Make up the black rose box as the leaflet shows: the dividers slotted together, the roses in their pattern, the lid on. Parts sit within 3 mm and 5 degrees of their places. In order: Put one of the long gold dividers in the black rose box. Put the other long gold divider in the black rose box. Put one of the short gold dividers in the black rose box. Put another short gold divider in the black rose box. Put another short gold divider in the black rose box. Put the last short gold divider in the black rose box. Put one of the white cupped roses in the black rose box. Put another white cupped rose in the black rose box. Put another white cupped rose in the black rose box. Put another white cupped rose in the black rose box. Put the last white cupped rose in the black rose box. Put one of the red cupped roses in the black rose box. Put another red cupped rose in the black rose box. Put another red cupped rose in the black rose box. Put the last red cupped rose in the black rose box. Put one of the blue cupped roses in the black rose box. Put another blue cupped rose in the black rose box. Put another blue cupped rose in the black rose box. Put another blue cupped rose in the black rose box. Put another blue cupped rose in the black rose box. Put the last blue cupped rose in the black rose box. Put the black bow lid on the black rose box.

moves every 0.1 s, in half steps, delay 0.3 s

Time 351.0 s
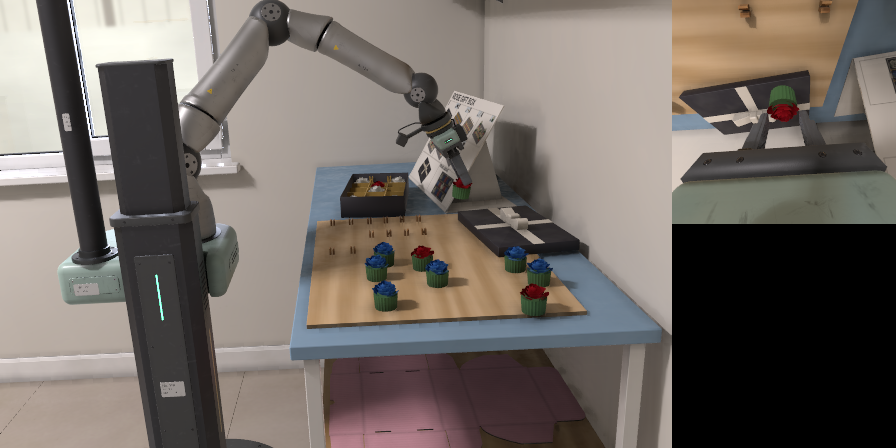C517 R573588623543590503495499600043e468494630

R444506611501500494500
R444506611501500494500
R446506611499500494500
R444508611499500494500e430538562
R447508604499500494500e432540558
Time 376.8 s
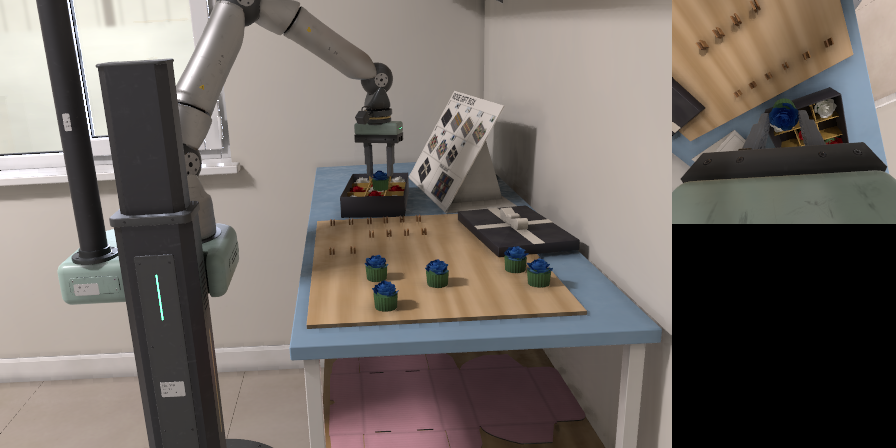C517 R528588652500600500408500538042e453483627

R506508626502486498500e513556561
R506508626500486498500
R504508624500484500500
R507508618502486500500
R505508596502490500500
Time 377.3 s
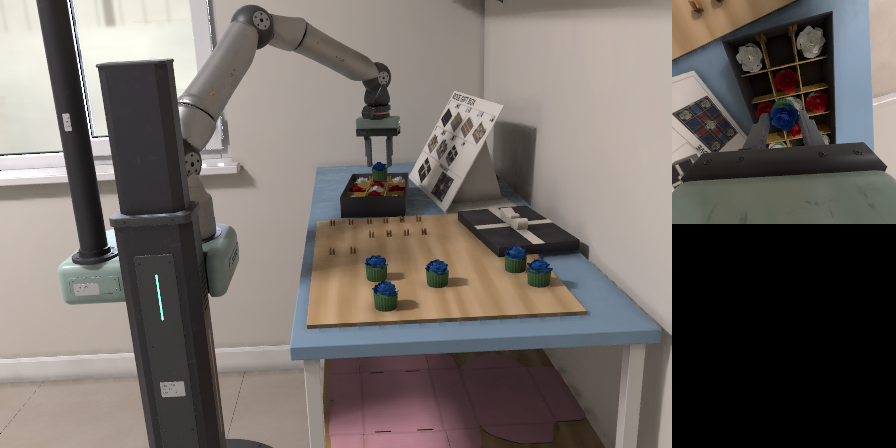C517 R529590687500600500403500525042e457496642

R504506570502492500500
R504502538502494500500
R504500514
hold
R500502500
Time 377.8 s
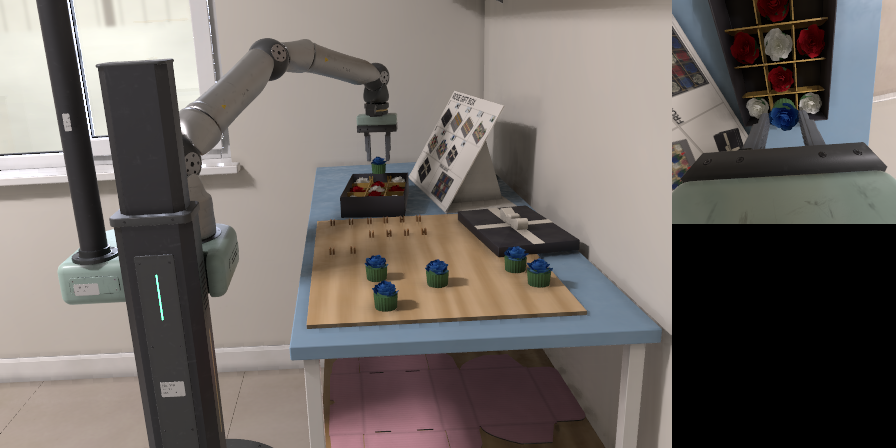C517 R530592713500600500401500514042e463515654

hold
hold
hold
R500520500
R500544500
R500560500
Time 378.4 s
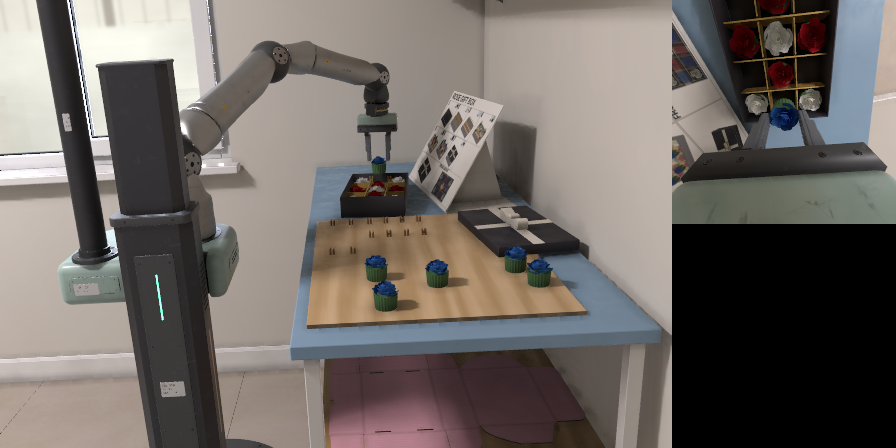C517 R530592714500600500401500514042e464516655

R500558500
R500540500
R502518500500500500503
hold
R500502500
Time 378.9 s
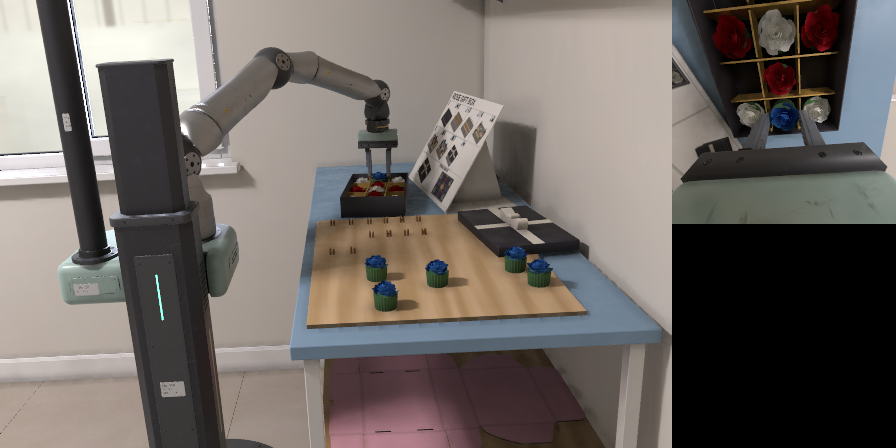C517 R530605714500600500401500514042e465520657

hold
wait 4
R500474498
R503448492500502500503
R515442456500512500500
R529454416500522500500
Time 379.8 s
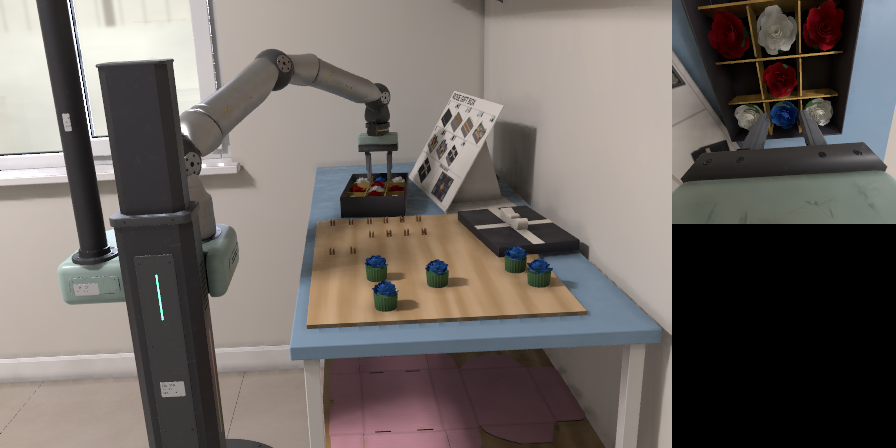C517 R530606714500600500401500514045e465521657

R536472389500528500500e494440460
R539490379500532500500
R539500379500532500500
R540502375500532500504
R541502377498532500500
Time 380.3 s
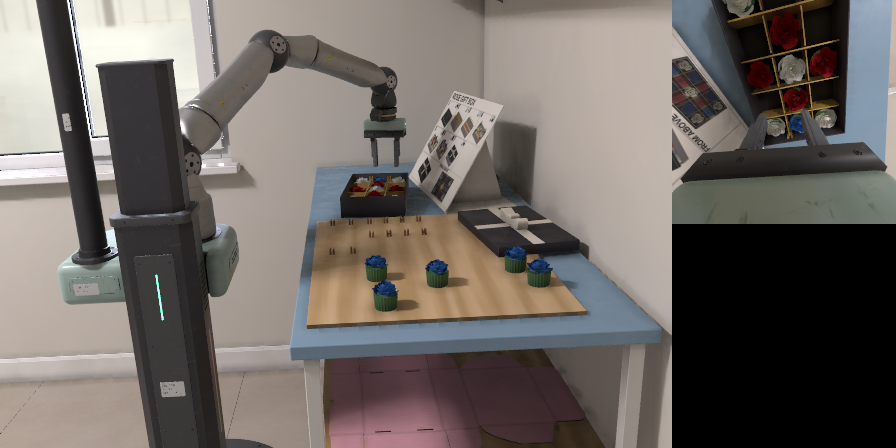C517 R536594698500600500404500528048e464509649

R541502377498532500500
R541502377500532500500
R541502377500532500503
R541502377500532500500e525498467
R539504379500532500500e529502469
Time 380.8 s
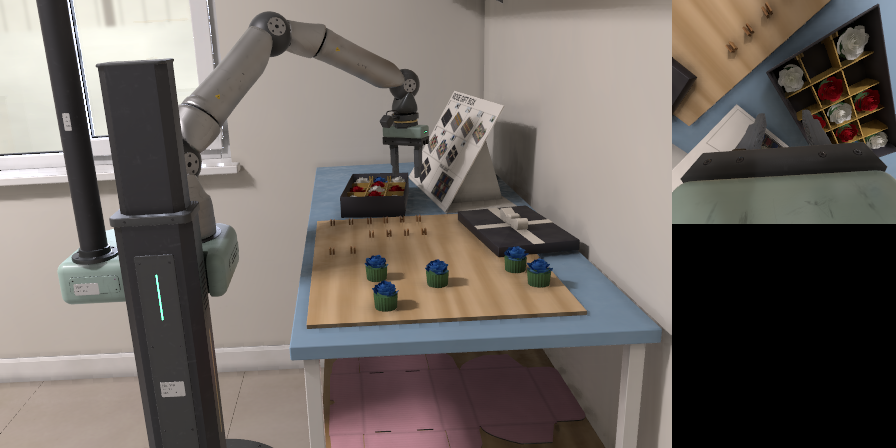C517 R547594664500600500417500556052e468500638

R539504377498532500500
R541504377498532500500
R541504377500532500500
R541504377500532500503
R541504377500532500500
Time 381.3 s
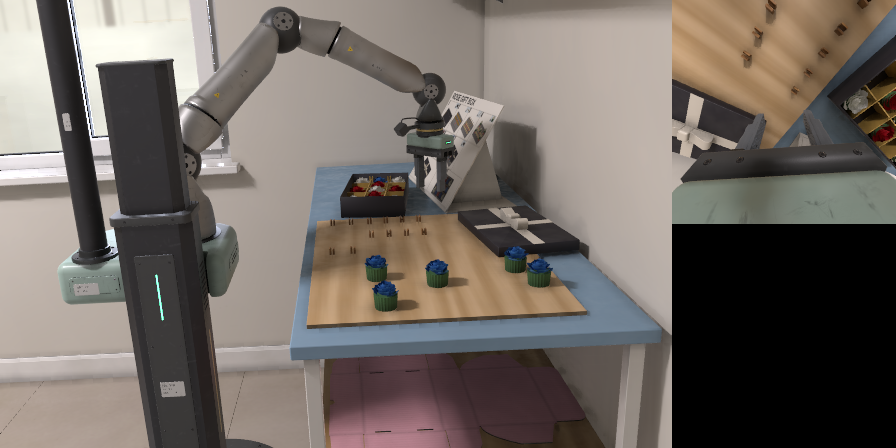C517 R558595630500600500438500578055e475499627

R541506377500532500500
R541506377500532500500
R539508377500532500500e547538449
R541508379500532498500
R541508379500532498500
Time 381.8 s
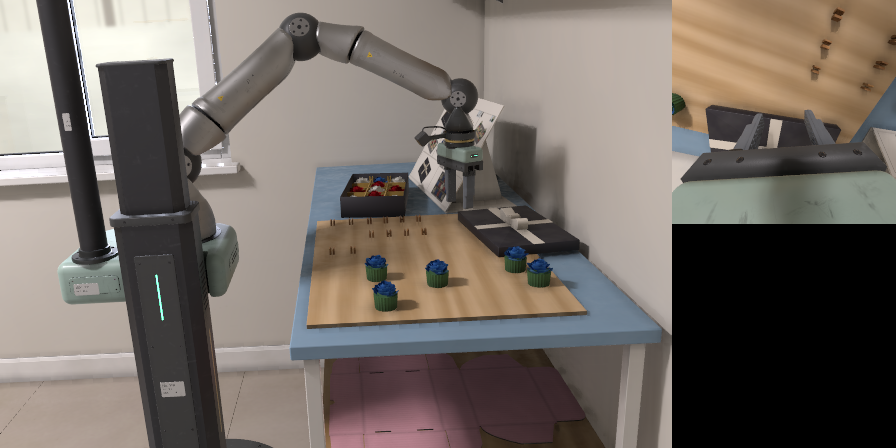C517 R569596596500600500465500594058e487503614

R541506377500532500500
R537506383498530500500
R532506404500524500500
R523506431500518500500
R512504462500510498500
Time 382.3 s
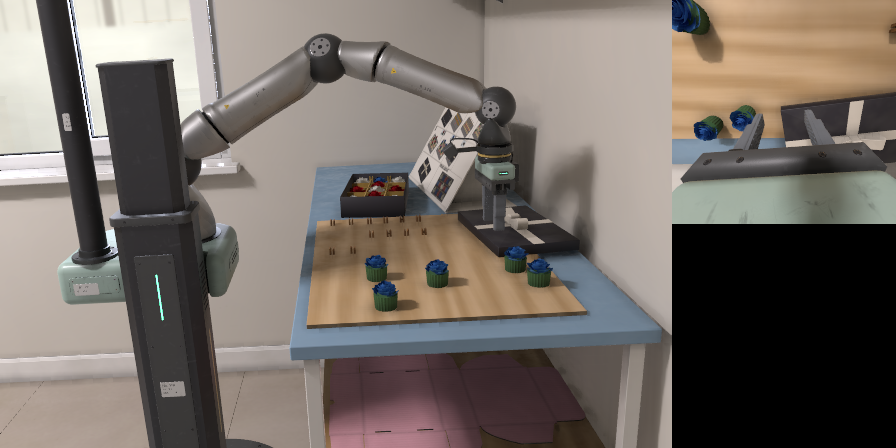C517 R580598562500600500495500600058e500515596

R505502487
hold
hold
hold
hold
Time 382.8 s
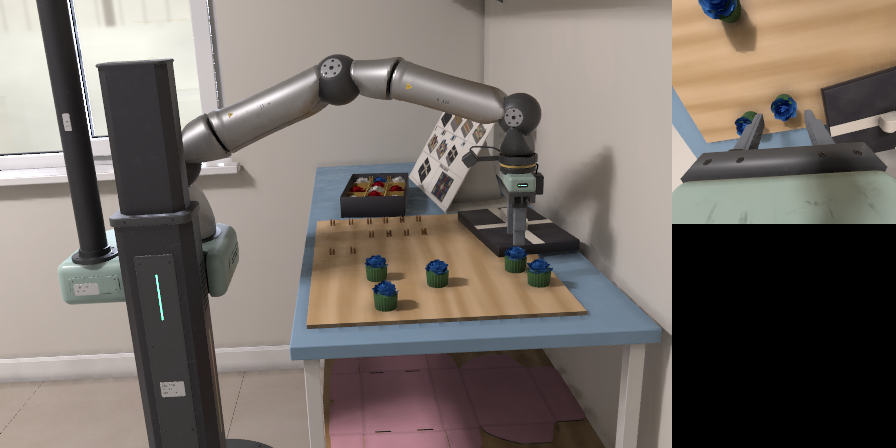C517 R585599546500600500509500600058e505524584

R500514500
R500528500
R502534500
R500528500
R500518500
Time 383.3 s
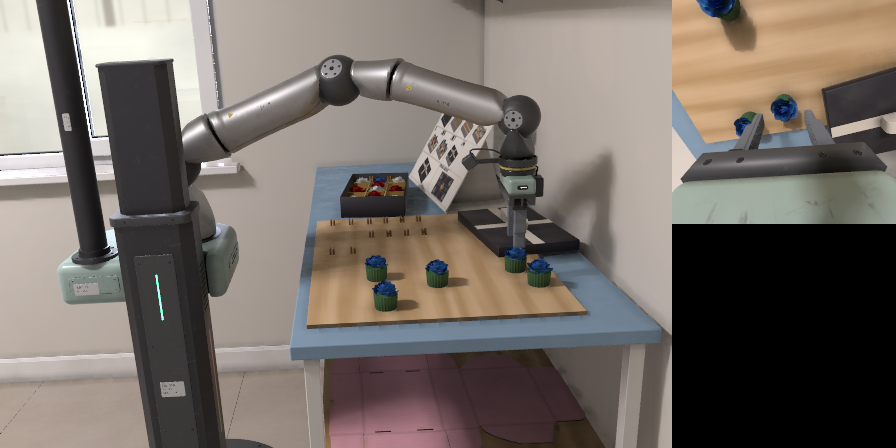C517 R585601546500600500509500600058e505524584

R500506500
hold
R500498500500500500482
R500500500
hold
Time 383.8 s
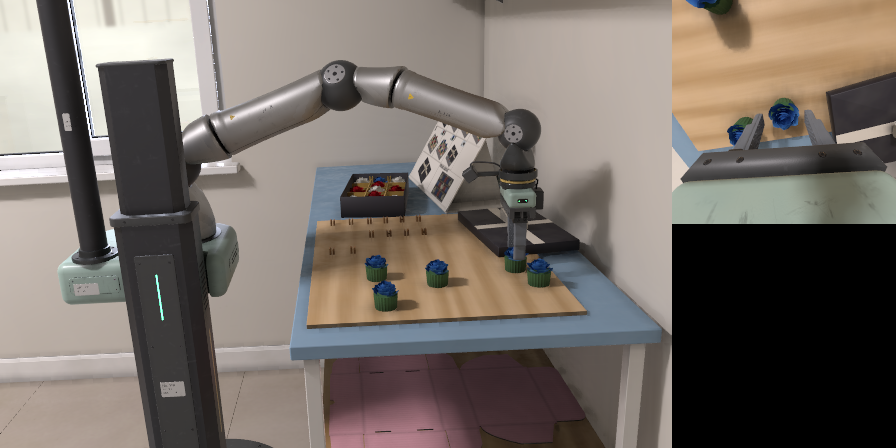C517 R585606546500600500509500600058e506527584

hold
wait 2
R500472500
R498444504
R492420523
R485416550e476450541
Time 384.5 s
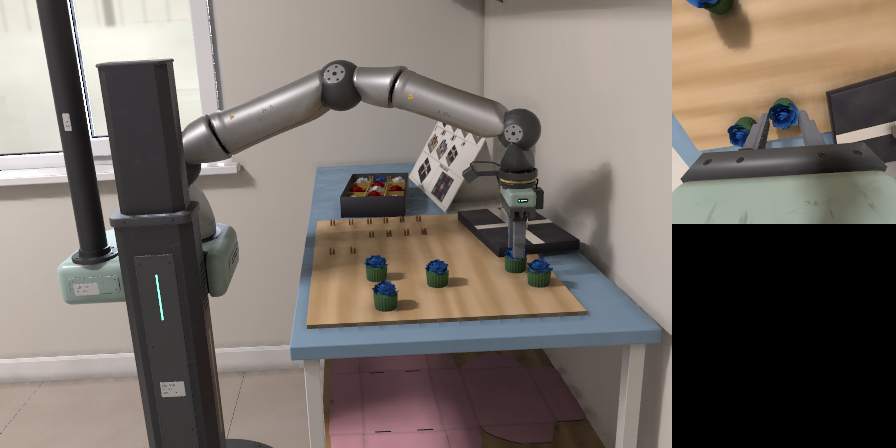C517 R585606546500600500509500600042e506527584

R475442587500502500500
R468476614
R464494627
R464498627
R464500627
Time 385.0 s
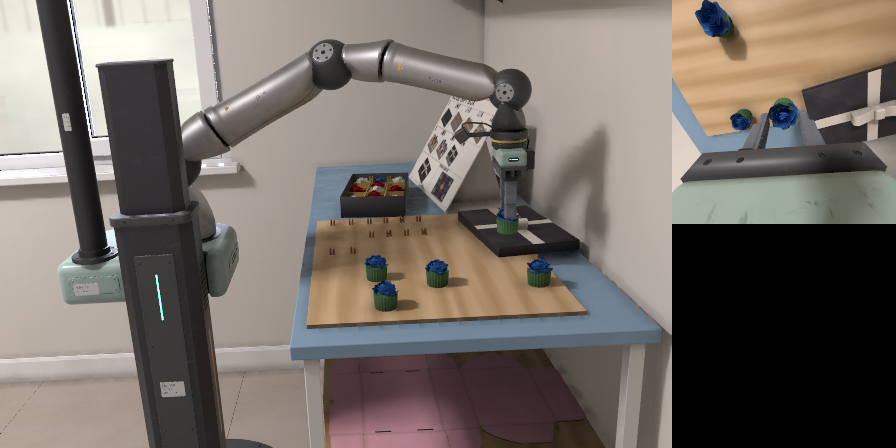C517 R582589557501600500510500600042e500515593

R464500627500502502500e458478573
R464500627e458484571
R464500627
R464502625
R464502625500502500500
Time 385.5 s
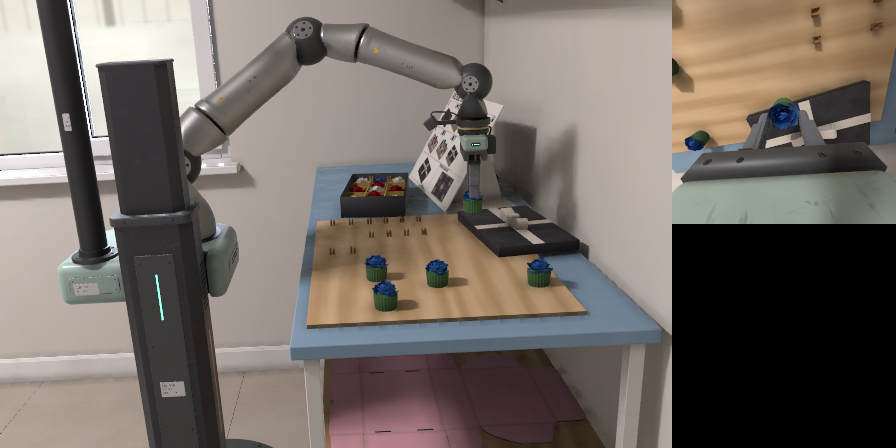C517 R572588592500600500511500599042e488505614

R464504627
R464504627
R464504627
R464504627e468516552
R464506627e470522552
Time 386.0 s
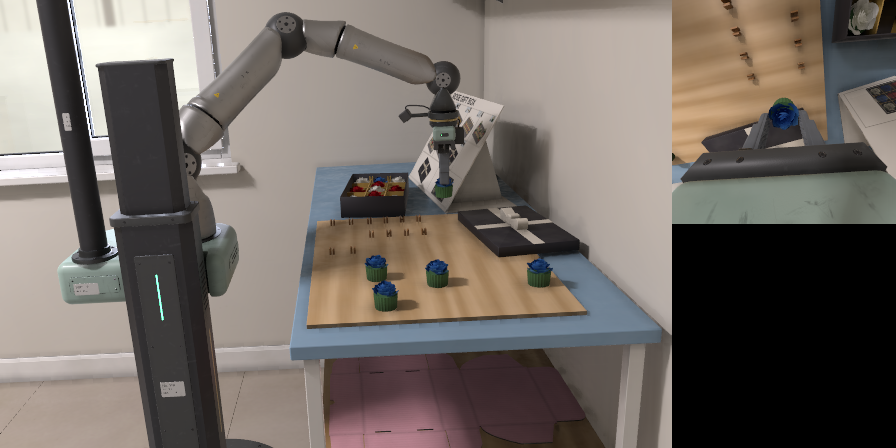C517 R562588627500600500512500599042e476502631

R466506627500502500500e473524547
R465506625e477526545
R464508627e481530542
R464508627e484536540
R465508621502502500500e488540538
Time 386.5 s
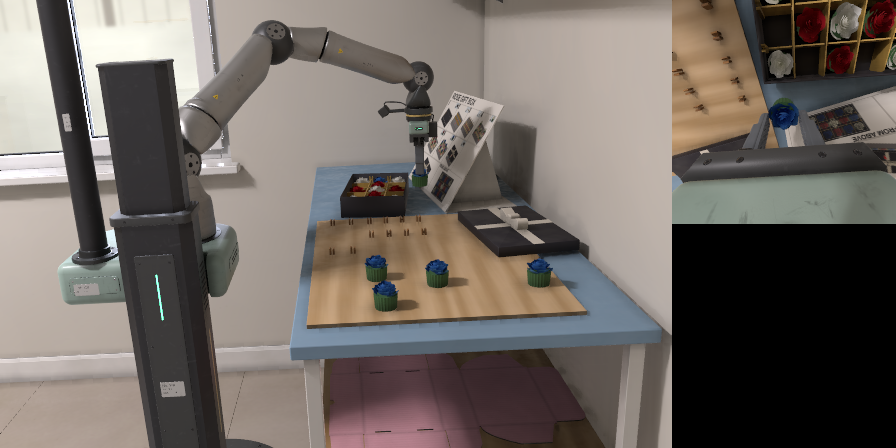C517 R552590662500600500513500599042e467506644

R471508598e493538531
R480506573
R490502539
hold
R500500502
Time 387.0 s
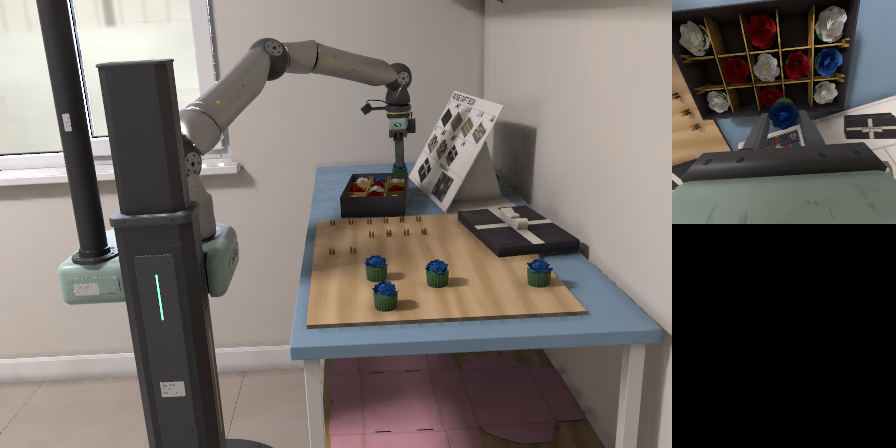C517 R543592694500600500514500599042e463516655

hold
R500500500
hold
hold
hold
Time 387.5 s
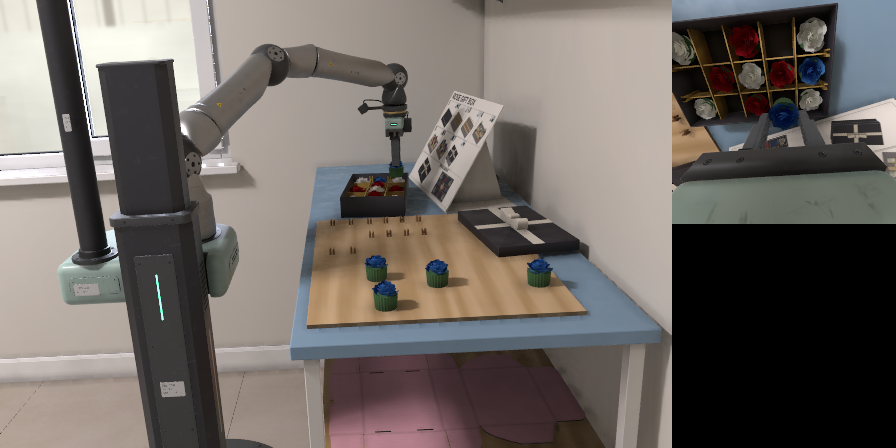C517 R542592699500600500514500599042e463518656

R500522500
R500544500
R500558500
R500556500
R502540500
R502518498500500500503
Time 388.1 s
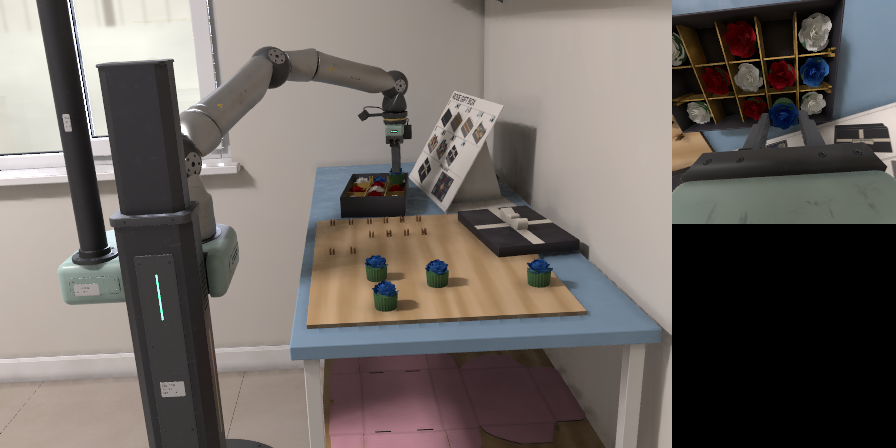C517 R542598699500600500514500599042e464520657

R500506498
hold
hold
hold
hold
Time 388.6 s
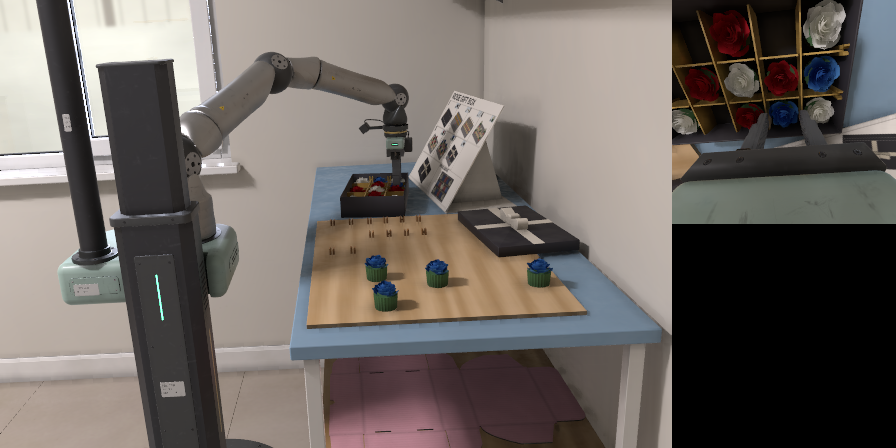C517 R542606699500600500514500599045e464523658

hold
R500472500
R503448492500500500503
R515442454500496496500
R527454413499492494500
R534472386499490494500e496446466
R537492377499490494503e502456466
R538500375499490492500
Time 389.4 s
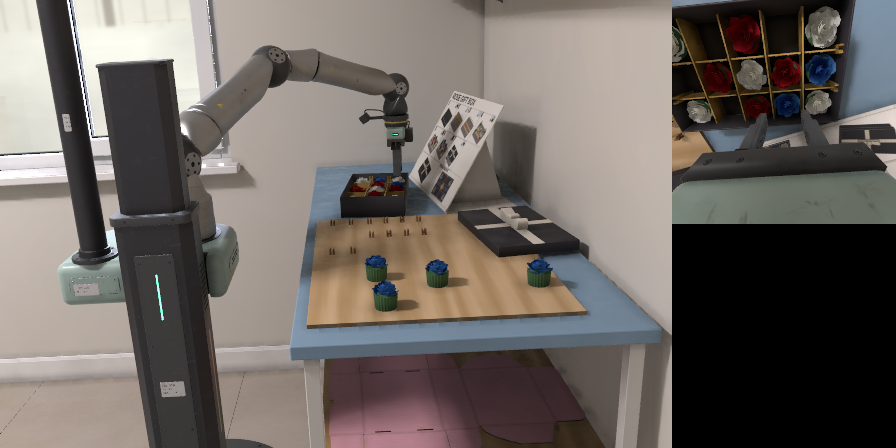C517 R543597695501600500512500599048e463518656

R538500373499488492500
R538500373499488492500
R538502375499490492500
R536500375499490492500
R536502375499488492504
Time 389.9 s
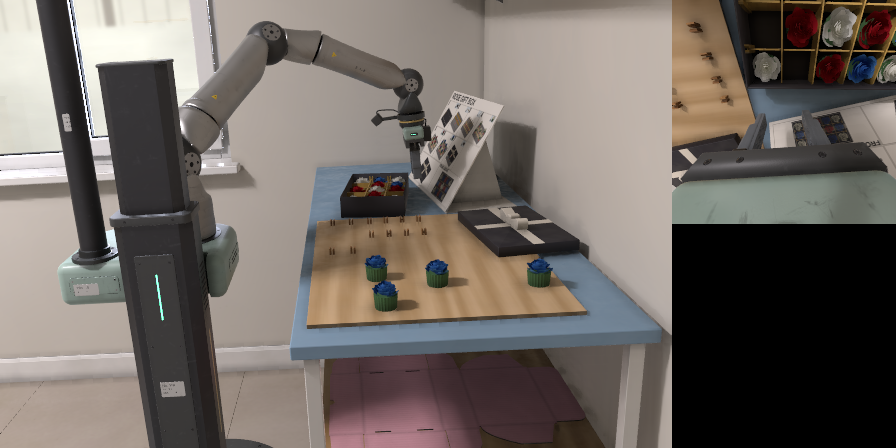C517 R553594662508600501502499600051e465504645

R538502373499488492500e531486450
R538502375499490492500
R536504375499490492500
R536504375501488492500
R538502375501488492500
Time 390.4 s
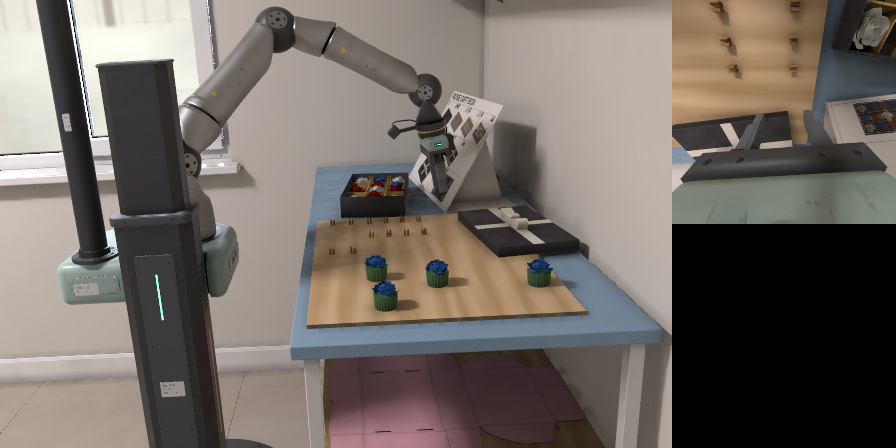C517 R563594627515599502491500600055e472498630

R538502375501490494503
R539504377501490492500
R536506375501490492500
R536506375501488492500e538522425
R538506375503488492500e538530423
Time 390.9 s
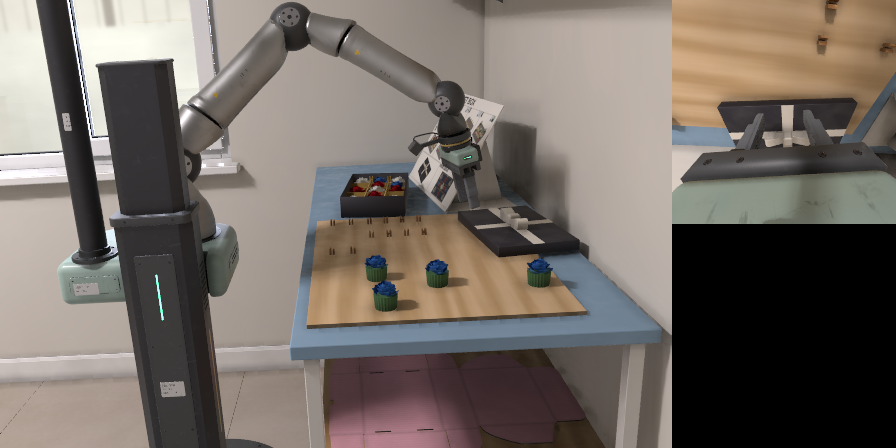C517 R574595593522597504481500598058e483497612

R536506375503490492500e535532416
R537506377501490492500
R537506379501490494500
R535506383503490494500
R529506400503490494500
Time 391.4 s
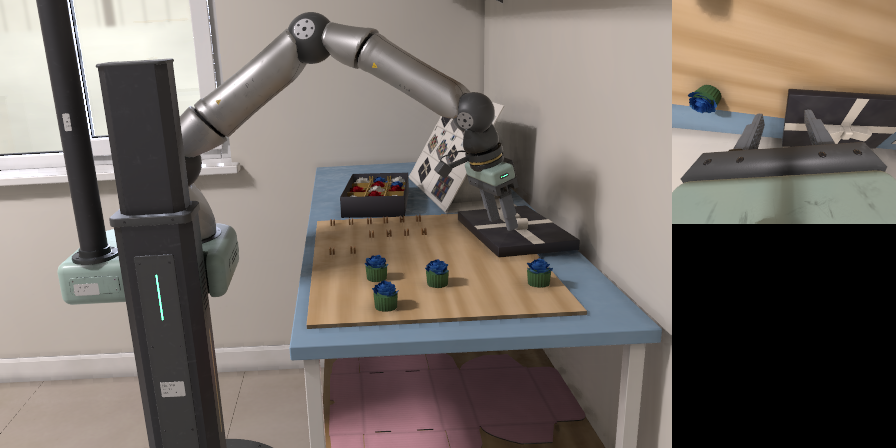C517 R584597558528595509470500596058e493504590

R520504427501494494500
R512502462
R505500487500498498500
hold
hold
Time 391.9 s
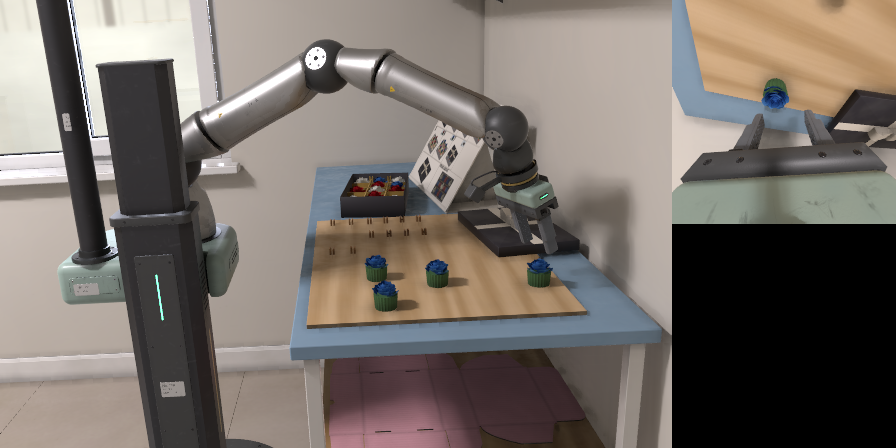C517 R592598530532594514462500593058e500517568

hold
R500516500
R500530500
R500534500
R500528500
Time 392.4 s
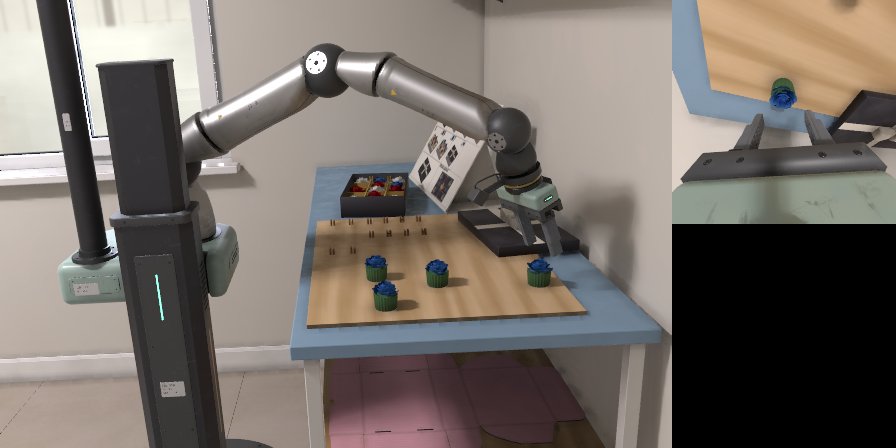C517 R593598528533593514461500592058e500518566

R500518500
hold
hold
R500500500500500500482
hold
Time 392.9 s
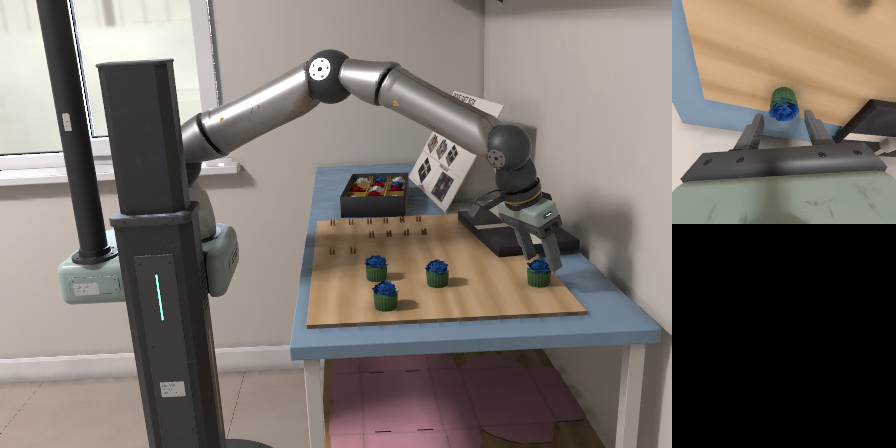C517 R593606528533593514461500592058e501521565

hold
hold
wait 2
R500474500
R498446502
R492422517
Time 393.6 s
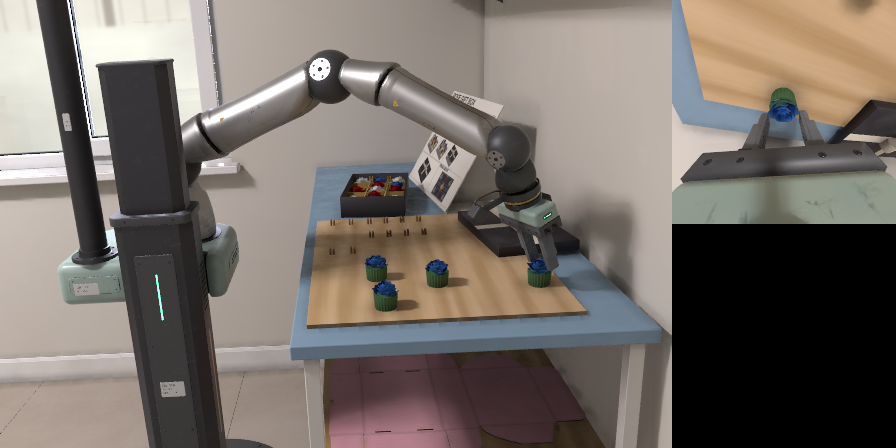C517 R593606528533593514461500592043e501521565

R484416540
R470438572e467430562
R457474599
R452494616
R448498616
